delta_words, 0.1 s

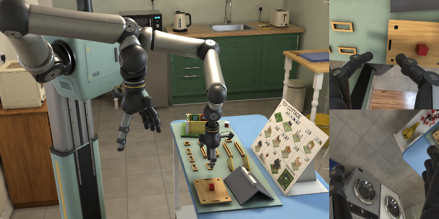R -93 480 947, 0 100 0, 57 0 82, 126, tips 0 -75 145, 23 74 147, 0 74 147, -23 74 147. L 176 807 1335, -1 100 7, 8 7 -99, 36, tips 0 28 145, 23 -100 131, 0 -26 146, -23 -102 129. Base. Camera 1722, -1 39 92, 100 3 0

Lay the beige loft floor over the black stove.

R right 0 tipaway 0 L left 4 down 13 near 54 ccw 1 close 1t500500500i500498498m500500500r500500500 B500500500
